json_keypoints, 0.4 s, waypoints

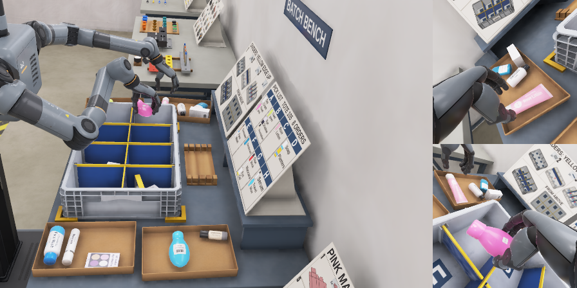R 503 193 155, -1 -1 -100, 95 32 -1, 52, tips 17 11 123, 26 78 125, 6 79 125, -15 72 121. L 587 508 102, -10 -1 -100, -99 13 9, 47, tips 17 -15 124, 26 -79 125, 6 -79 125, -15 -79 121. Base. Camera 559 -1372 972, 14 84 -52, 99 -10 9
{"right": {"points": [503.6, 194.2, 275.2, 468.7, 181.4, 155.6, 536.5, 204.5, 154.8], "thumb": [16.9, 10.7, 123.5], "index": [26.4, 78.2, 124.6], "middle": [5.6, 79.4, 124.6], "ring": [-14.9, 72.4, 121.2]}, "left": {"points": [598.3, 508.7, 221.8, 553.5, 512.1, 105.6, 619.9, 503.0, 99.2], "thumb": [16.7, -14.8, 123.7], "index": [26.4, -78.5, 124.9], "middle": [5.6, -78.9, 124.8], "ring": [-15.5, -79.5, 121.1]}, "base": [0.0, 0.0, 0.000]}

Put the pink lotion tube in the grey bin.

{"right": {"points": [507.9, 217.2, 266.0, 480.5, 206.9, 146.2, 532.6, 228.8, 145.7], "thumb": [17.6, 20.9, 123.4], "index": [26.4, 73.2, 124.1], "middle": [5.6, 75.5, 123.9], "ring": [-15.1, 72.5, 121.1]}, "left": {"points": [599.8, 510.0, 194.7, 555.6, 514.6, 78.2, 622.4, 505.9, 72.2], "thumb": [16.7, -14.6, 123.7], "index": [26.8, -78.6, 124.9], "middle": [5.6, -79.0, 124.8], "ring": [-15.6, -79.5, 121.0]}}
